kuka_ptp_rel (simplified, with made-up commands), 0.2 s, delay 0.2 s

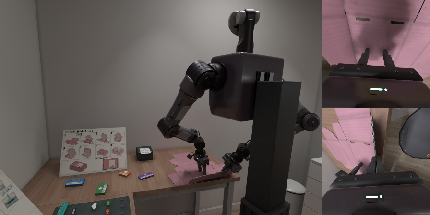R joints -32 37 -52 109 33 -34 -54, 214 -119 51, 49 13 -86, -87 8 -48, 2. L joints 32 14 -81 74 -51 -41 29, 317 -38 16, -1 -17 -99, 100 -9 0, 40. Torso joints 931. Base. Camera -472 677 602, 88 -45 -15, -45 -89 2

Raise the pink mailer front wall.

R: PTP_REL {A1 0.42, A2 -3.27, A3 10.45, A4 0.72, A5 -22.59, A6 -8.36, A7 11.68}
R: GRIP(0.0)
L: PTP_REL {A1 0.03, A2 0.63, A3 0.27, A4 0.97, A5 -0.54, A6 -0.18, A7 0.38}
